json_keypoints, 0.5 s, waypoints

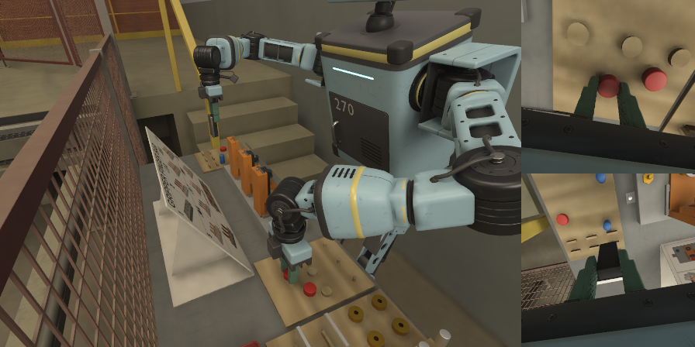R 459 -330 197, 0 0 -100, 0 100 0, 29. L 473 271 16, -1 1 -100, 1 100 1, 27. Base. Camera 683 643 546, -32 -79 -52, -92 40 -4
{"right": {"points": [458.8, -330.3, 316.9, 459.4, -354.9, 196.9, 459.3, -305.7, 196.9]}, "left": {"points": [474.6, 269.6, 135.6, 473.4, 293.8, 15.8, 472.9, 247.3, 15.4]}, "base": [0.0, 0.0, 0.000]}

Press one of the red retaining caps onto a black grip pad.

{"right": {"points": [437.4, -221.9, 375.5, 437.7, -231.3, 255.5, 437.6, -211.3, 255.6]}, "left": {"points": [474.4, 270.0, 135.4, 473.3, 280.9, 15.5, 473.0, 260.9, 15.3]}, "base": [0.0, 0.2, 0.000]}
